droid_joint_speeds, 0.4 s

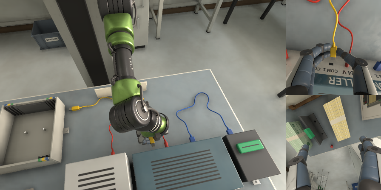R joints 24 43 37 -17 -116 -26, 569 -471 987, 0 0 -100, 100 0 0, 126, tips 0 -75 146, 12 74 147, -12 74 147. L joints 13 0 83 -38 -87 -82, 424 363 881, 1 -4 -100, -30 95 -4, 10, tips 0 14 144, 12 -14 146, -12 -13 146. Torso joints 822. Base. Camera 605 346 1456, -53 -4 -85, -7 100 0

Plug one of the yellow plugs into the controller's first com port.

[0.00, 0.00, 0.00, 0.00, 0.00, 0.00, 0.00, 0.000, 0.000, 0.000, 0.000, 0.000, 0.000, 0.000, 0.000, 0.000, 0.00, 0.01, -0.01, 0.01, 0.02, -0.02, 1.00, 0.000, 0.000, 0.000, 0.000, 0.000, 0.000, 0.000, 0.000, 0.000, 0.000, 0.000, 0.000, 0.000]
